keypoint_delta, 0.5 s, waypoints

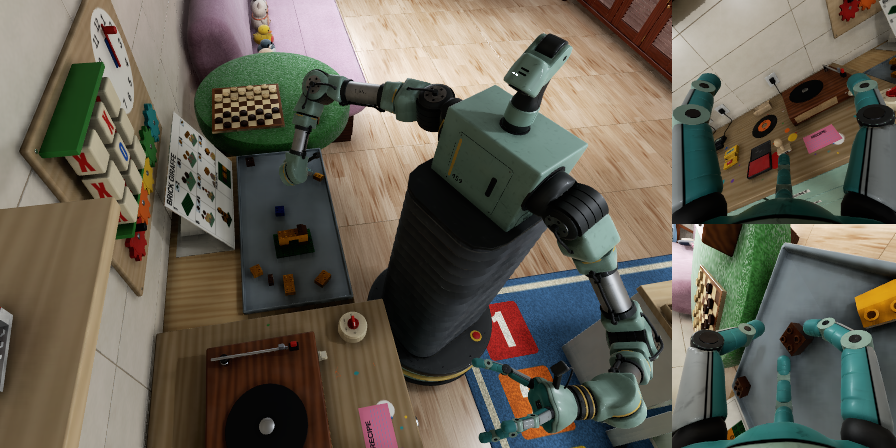R -114 1092 1098, -2 61 79, 2 79 -61, 51, tips 0 -33 146, 30 16 147, -30 17 147. L 314 790 168, -100 7 -5, -5 -3 100, 142, tips 0 82 147, 71 -41 147, -71 -41 147. Base. Camera 1138, 3 80 60, 100 -3 0

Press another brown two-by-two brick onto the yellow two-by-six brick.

R500509505500504496500497501t500503500i497498500m504498500 L500500500500500500500499500 B500500500
